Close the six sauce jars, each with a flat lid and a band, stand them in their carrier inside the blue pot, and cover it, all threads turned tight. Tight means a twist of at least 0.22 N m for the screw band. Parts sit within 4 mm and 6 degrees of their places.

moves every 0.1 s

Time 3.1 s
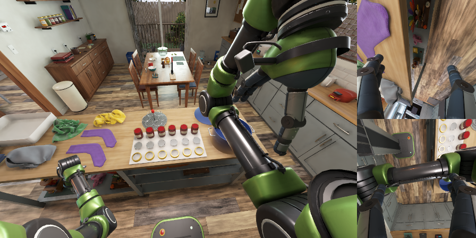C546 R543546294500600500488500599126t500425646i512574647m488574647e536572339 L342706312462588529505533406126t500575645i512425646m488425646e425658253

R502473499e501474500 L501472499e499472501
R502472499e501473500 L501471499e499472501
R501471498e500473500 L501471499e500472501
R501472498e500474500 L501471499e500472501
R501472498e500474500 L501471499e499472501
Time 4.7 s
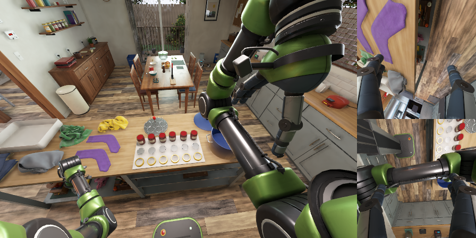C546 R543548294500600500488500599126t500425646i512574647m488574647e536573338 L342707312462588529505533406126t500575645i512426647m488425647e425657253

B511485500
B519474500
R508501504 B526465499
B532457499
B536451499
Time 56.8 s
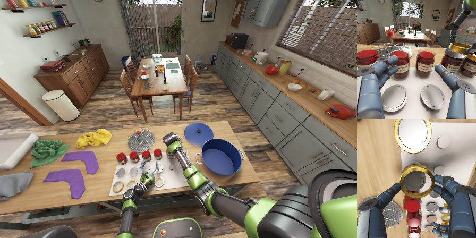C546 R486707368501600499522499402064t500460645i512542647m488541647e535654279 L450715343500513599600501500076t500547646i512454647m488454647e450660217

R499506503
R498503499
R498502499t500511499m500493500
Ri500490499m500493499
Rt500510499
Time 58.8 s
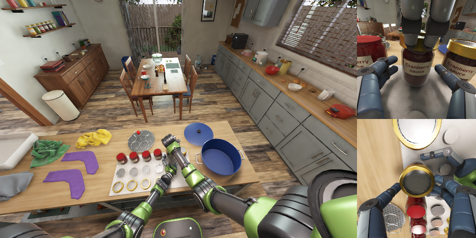C546 R483714370501600500516500401064t500460645i512543647m488540647e533652280 L485730365490513599600500510076t500547646i512454647m488454647e453660252

R500500499500530500500
R500500500501539500500
R500500501501544500500
R501500501501544500500 L500499499
R501500501501538500500
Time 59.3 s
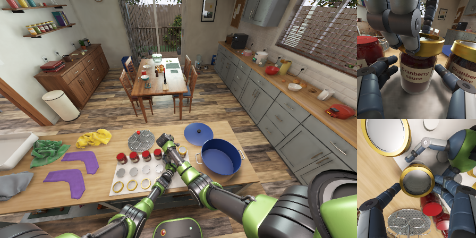C546 R483714371500600499465499406064t500460645i512543647m488540647e528649285 L484730368489513599599500511076t500547646i512454647m488454647e454659257

R501499501500529500500
R501500501500521500500
hold
hold
hold
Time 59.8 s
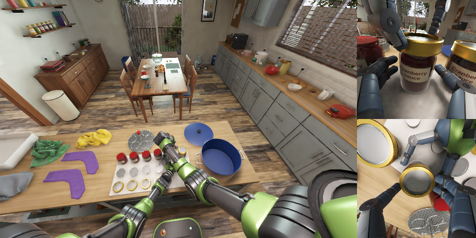C546 R484714371500600499440499420064t500460645i512543647m488540647e524646289 L484730368489513599599500511076t500547646i512454647m488454647e454659256

hold
Rt500508499i500492499m500495499 Lt500496500i500504500m500504500
R500499499500498500500t500503500i500497500m500498500 Lt500488500i500512500m500512500
R500499499500496500500t500499500i500501500m500501500 Lt500488500i500512500m500512500
R500499499500495500500t500498500i500502500m500502500 Lt500489500i500512500m500512500
R501500499500490500500t500497500i500503500m500503500 Lt500490498i500506499m500507499
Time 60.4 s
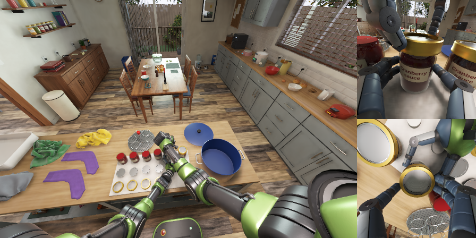C546 R484714371500600499442499418067t500458645i512544647m488542647e524646288 L484730368489513599599500511063t500541646i512460647m488460647e454659256

R501500499499484501500t500496500i500504500m500505500 Lt500479495i500515497m500515497
R502500498498475502500m500504500 Lt500469491i500522495m500523495
R502500498496467502500t500496500i500501500
R502500498495457502500i500499500 Lt500469492i500525495m500525495
R502500498494452501500 Lt500470492m500526495
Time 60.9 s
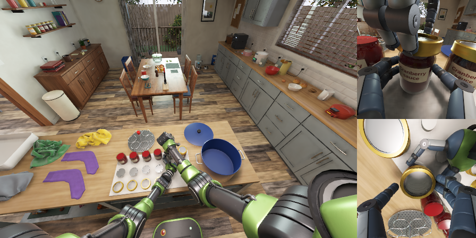C546 R484714371499600495475495403076t500454645i512547647m488546647e528649286 L484730368489513599599500511061t500539645i512460647m488460647e454659256

R502501499495453501500
R501500499496459501500
R501500499497468500500
R501500498498477500500
R501499499499487500500
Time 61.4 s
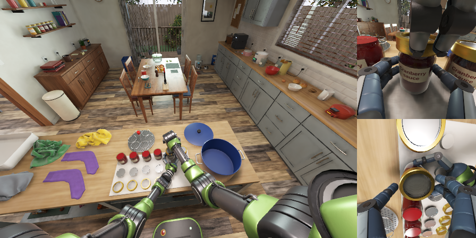C546 R484715371503599489529488405076t500453645i512547647m488546647e532650286 L484730368489513599599500511061t500539645i512460647m488460647e454659256

hold
hold
hold
hold
Rt500505500i500495500m500495500
hold
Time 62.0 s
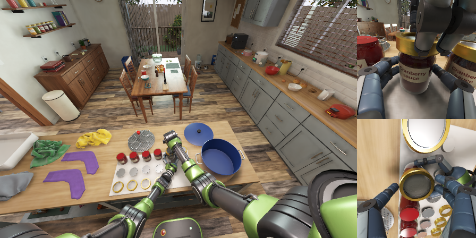C546 R484715371504599489534488407072t500455645i512545647m488544647e532650286 L484730368489513599599500511061t500539645i512460647m488460647e454659256

Rt500505500i500495500m500495500
Rt500501500i500499500m500499500
Rt500511499i500492500m500491500
Rt500522496i500484498m500482498
Rt500530492i500477496m500476496
Rt500526494i500481497m500478497
R500499499500504500500t500524495
R500499498500512500500t500520497i500484498m500482498
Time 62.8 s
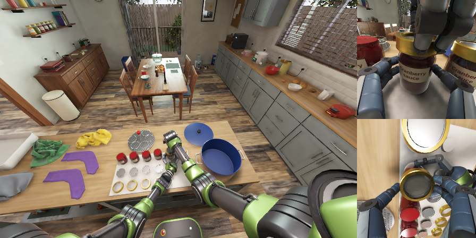C546 R484715371504599488532488406064t500460645i512540647m488542647e532650286 L484730368489513599599500511061t500539645i512460647m488460647e454659256

R500499498500524500500t500517497i500486498m500484498
R501500498500537500500t500515498i500488498m500486498
R501500498500550500500t500514498
R501500498500562499500i500489499
R500500498500570499500m500487499
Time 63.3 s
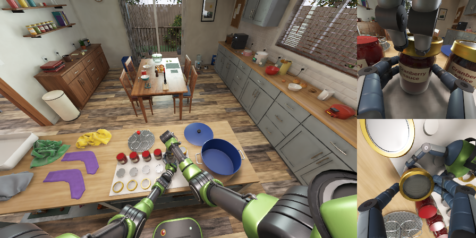C546 R485715370496599488472487405064t500459645i512540646m488541647e529648287 L484730368489513599599500511061t500539645i512460647m488460647e454659256

R500500499500574499500
R500500499501576499500
R500500499501576499500
R500500499500576499500
R500500499500576499500
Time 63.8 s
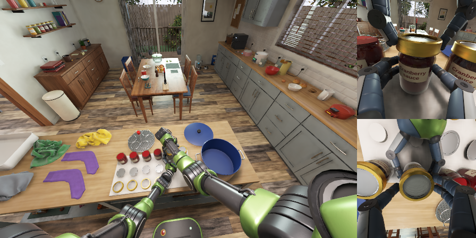C546 R484715370488599498403488478064t500459645i512540646m488541647e522640296 L484730369489513599599500511061t500539645i512460647m488460647e454659257

R500500499499576499500
R500500499500576500500
R500500498500576500500
R500500499500577500500
R500500499499577500500
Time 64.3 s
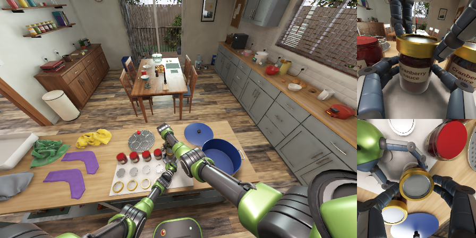C546 R484716370493599510434488575064t500458645i512539646m488541647e518630307 L484730369489513599599500511061t500539645i512460647m488460647e454659257

R500500499499577501500
R501500500500576501500
R501500500500576501500
R501500500500576501500t500515499i500491499m500489499
R501500500500577501500
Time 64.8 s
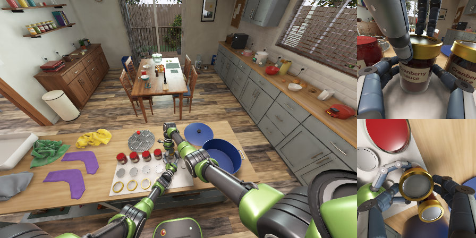C546 R484716370506599511534488593065t500458645i512539646m488541647e524632307 L485730368490513599599500510061t500539645i512461647m488460647e454659256

R501500500501577501500t500514499
R501500499501577501500t500515498
R501500499501577501500t500516498
R501500499501577501500i500491499m500488498
R501500500501576501500
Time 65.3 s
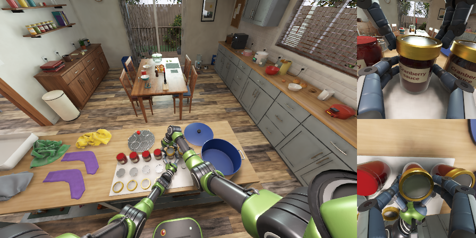C546 R484716370513599500598487514064t500458645i512539646m488541647e531643297 L485730368490513599599500510061t500539645i512461647m488460647e454659256

R501501500501574501500
R501500500502568501500m500489499
R500500500502560500500
R500500500502548500500
R500500500501535500500
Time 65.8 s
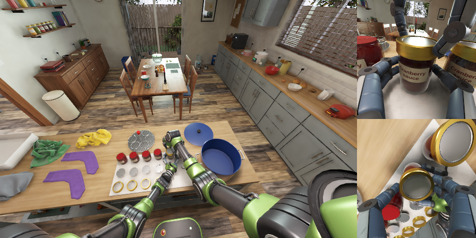C546 R484716371509599491575488435064t500459645i512539646m488542647e533649288 L485730368490513599600500510061t500538645i512460647m488460647e454659256

R500500499501523500500
hold
R499500498m500485498
hold
Rt500517498i500489499
hold
Rt500512499i500492499m500489499 Lt500479496i500521496m500521496
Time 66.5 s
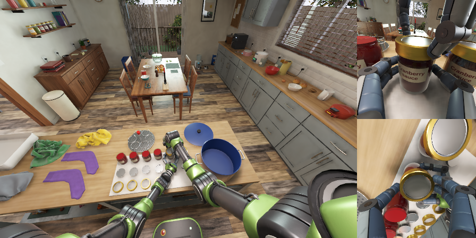C546 R484716371508599491565488425064t500459645i512540646m488542647e533650287 L485730368491513599600500509061t500538644i512460647m488459647e453659256

R500499499t500504500i500497500m500496500 Lt500493499i500507499m500507499
R500498499t500499500i500501500m500501500 L500499498t500501500i500499500m500499500
R500496499t500498500i500502500m500502500 Lt500502500i500498500m500498500
R500493499500500500500t500497500i500503500m500503500 L500499497t500502500i500497500m500497500
R500488499502493501500t500496500i500503500m500504500 L500497490500500500500t500503500i500496500m500496500
R500483499503484502500i500503500 L501496479500502500500t500507501i500495500m500495500
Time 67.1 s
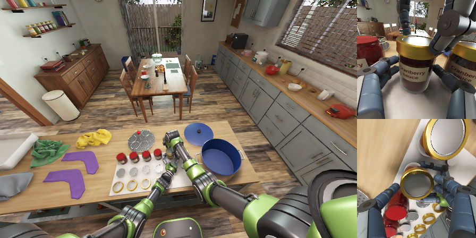C546 R484715371507599491566488426072t500455645i512543647m488545647e533650286 L485730367490513599599500510068t500542644i512456647m488456647e453659255

R499479502504472504500i500503500m500501500 L502493462500505500500i500498500m500498500
R496477505503461505500 L499490449500507500500t500504501
R494480509502449506500 L483485447500508500500
R494484511502440506500 L464480455501506500500
R495491508501433505500 L446478469501504500500
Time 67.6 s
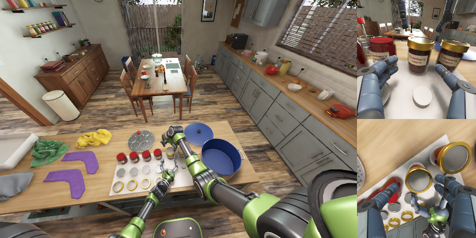C546 R483707373504600498596495472076t500453645i512546647m488546647e534648292 L481725350498514599600500502077t500548645i512454647m488454647e445662232

R497495505500431504500 L437477481
R499498502500430503500 L435478488
R500498501499430502500 L438480490
R501498500499430501500 L449484491
R500498499500430500500 L461488493
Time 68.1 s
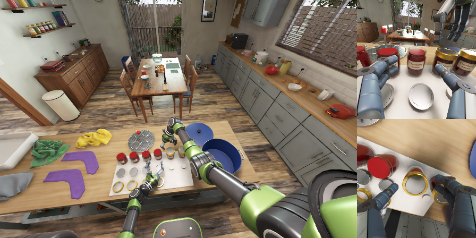C546 R482706375501600501576498565076t500453645i512546647m488546647e529634308 L456717344500513599600500500077t500548645i512454647m488454647e448661218

R500498497502430499500 L477492496
R500498496505430498500
R500498496507430499500
R501498496507431500500
R501497497504431501500
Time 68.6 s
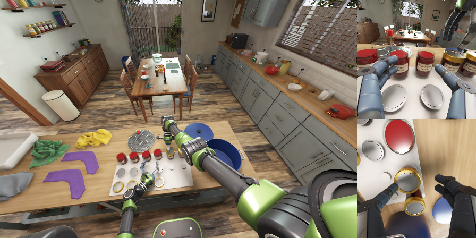C546 R482706375499600508498492600076t500453645i512546647m488546647e519621315 L450715343500513599600500500077t500548645i512454647m488454647e450660217

R502498496502431500500
R503499489498430498500
R505501481497432496500
R507502472498440497500 L500499499
R509502467500450501500 L500499499
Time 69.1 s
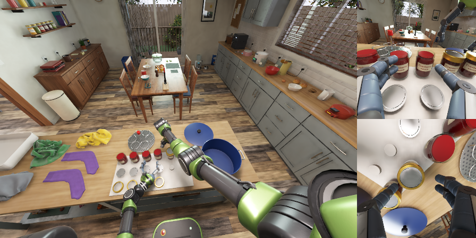C546 R483706372493600504416492554076t500453645i512546647m488546647e517629306 L450715343500513599600500500077t500548645i512454647m488454647e450660217

R511502464501457505500
R512506459501456504500
R513514451501449498500
R512526449502445492500
R510540456503448490500
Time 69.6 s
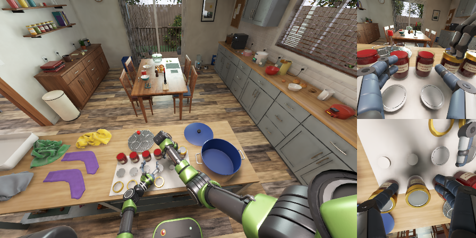C546 R487711354492600499402492480076t500453645i512546647m488546647e527650283 L450715343500513599600500500077t500548645i512454647m488454647e450661218

R507545468503456492500
R505542481502467495500
R503531489501478498500
R502518495
hold
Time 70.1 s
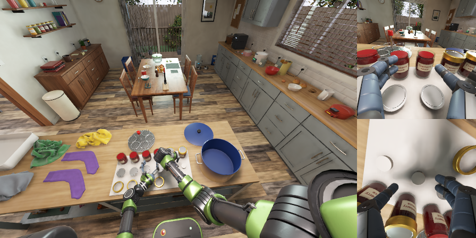C546 R489726346500600499421500439076t500453645i512546647m488546647e533656272 L450715344500513599600500500077t500548645i512454647m488454647e450661218

hold
hold
hold
B500503500
B501513500
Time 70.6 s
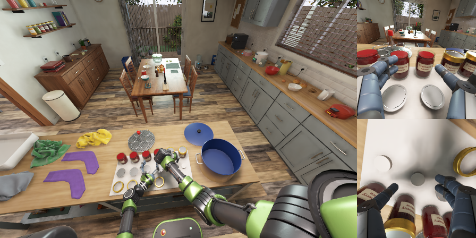C546 R489726345499600500421499438076t500453645i512546647m488546647e533656272 L449715343500513599600500500077t500548645i512454647m488454647e449661218

B501528500
B502541500
B502547501
B503545501
B502536501
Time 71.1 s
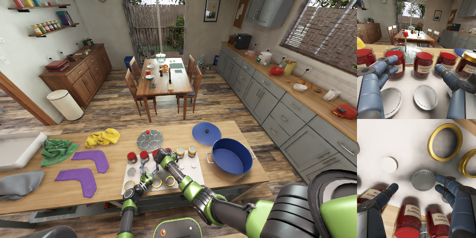C546 R489726345500600500421500438076t500453645i512546647m488546647e534656272 L450715343500513599600499500077t500548645i512454647m488454647e451661218

B501520500
hold
hold
hold
hold
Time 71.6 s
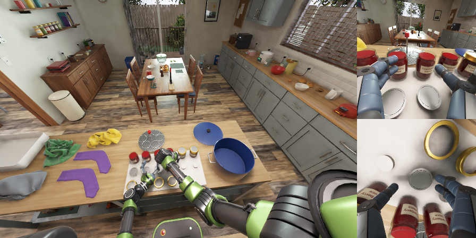C546 R489726345499600500421499438076t500453645i512546647m488546647e532656271 L450715343500513599600500500077t500548645i512454647m488454647e448660217

hold
hold
hold
hold
hold
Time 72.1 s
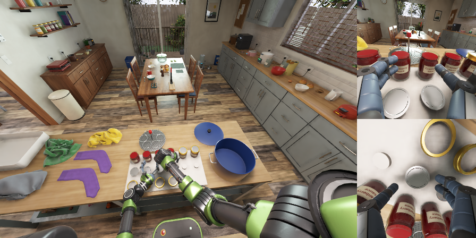C546 R490726345500600500421500438076t500453645i512546647m488546647e534656272 L451715343500513599600499500077t500548645i512454647m488454647e451661218

hold
hold
hold
hold
R498509499
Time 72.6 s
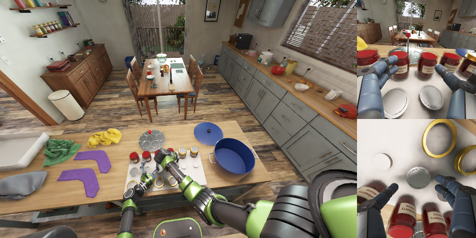C546 R489726345500600500421499438076t500453645i512546647m488546647e533656272 L450715343500513599600500500077t500548645i512454647m488454647e450661218

R497518499
R497525499
R497525500
R499518499
hold
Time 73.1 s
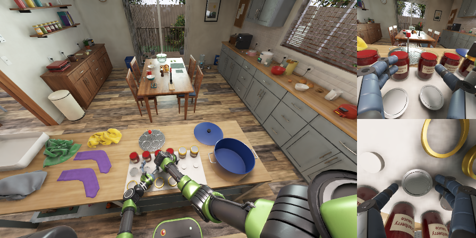C546 R488735345500600499421499438076t500453645i512546647m488546647e530654274 L450715343500513599600500500077t500548645i512454647m488454647e450661218

hold
hold
hold
Rt500506501i500495500m500495500
hold
Ri500495500m500495500
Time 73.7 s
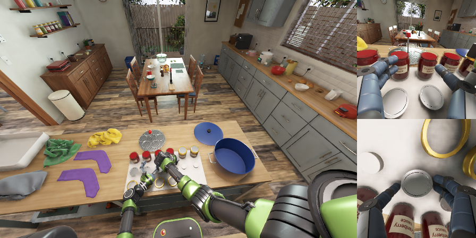C546 R488736345500600500421499438067t500458646i512542647m488543647e530654274 L450715343500513599600500500077t500548645i512454647m488454647e450661218

Rt500505500i500495500m500495500
Ri500496500m500495500
Rt500504499m500497500
hold
Rt500504500i500497500m500498500
Ri500496500
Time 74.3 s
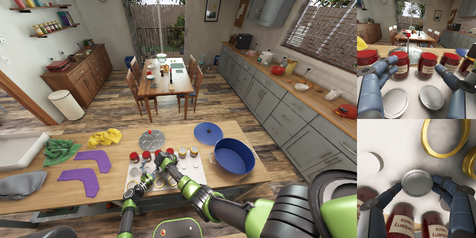C546 R488736345500600500421499438061t500461645i512539647m488539647e530654274 L450715343500513599600500500077t500548645i512454647m488454647e450661218

hold
Rm500497500
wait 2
R501492499
R501485500
R501473501500499500500
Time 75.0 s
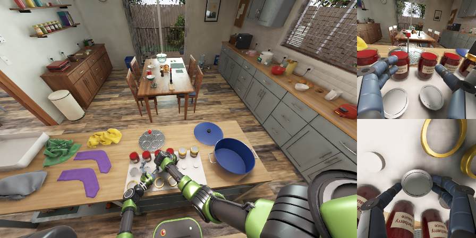C546 R488734345500600500421499438060t500461646i512539647m488539647e531655273 L450715343500513599600500500077t500548645i512454647m488454647e450661218

R501463502500497500500
R502453504500495500500
R503447507500494500500
R505446515500492500500
R507450523500492500500
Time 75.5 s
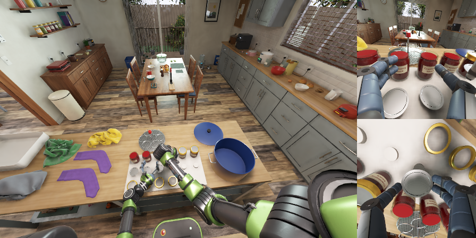C546 R489714349499600500426499432060t500461646i512539647m488539647e533656272 L450715343500513599600500500077t500548645i512454647m488454647e450661218

R510466531500492500500
R511483535500493500500
R511500529500494500500
R509508519500495500500
R505511509
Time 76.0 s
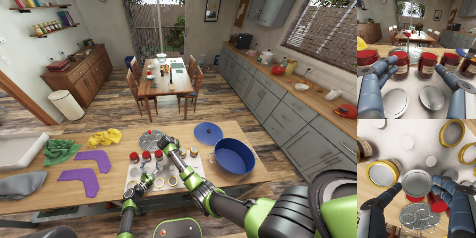C546 R492709360499600499433499426060t500461646i512539647m488539647e532653278 L450715343500513599600500500077t500548645i512454647m488454647e450661217

R502508504
R499504502
R499502501
R499501500
hold
